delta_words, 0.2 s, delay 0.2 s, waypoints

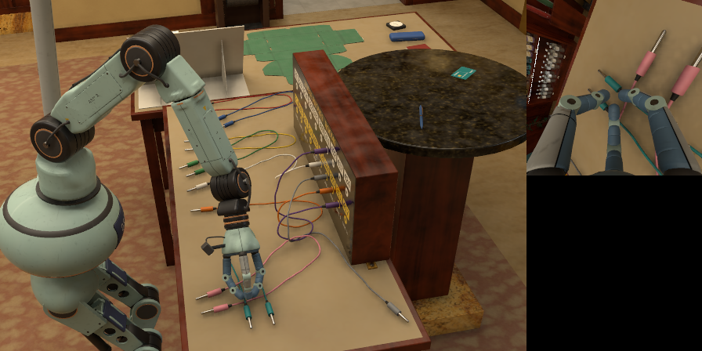R -81 1048 1001, 12 76 -63, -15 65 75, 16, tips 0 -16 147, 14 8 147, -14 8 147. Base. Camera 1085, -2 58 81, 100 4 0

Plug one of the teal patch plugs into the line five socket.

R left 3 down 24 near 16 tipaway 1 open 1t500500500i500500499m500501500
